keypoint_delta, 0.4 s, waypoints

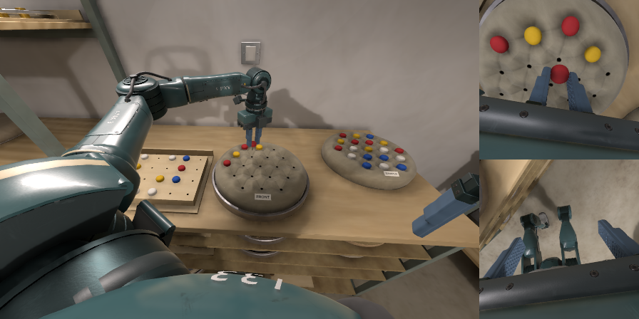R 288 200 68, 0 100 0, 80 0 -59, 110. L 50 330 495, -1 100 -1, 86 1 51, 26. Base. Head 36 40. Camera 472, 0 64 76, 100 0 0

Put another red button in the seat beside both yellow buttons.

R500500500 L499515499479499486523500513 B500500500
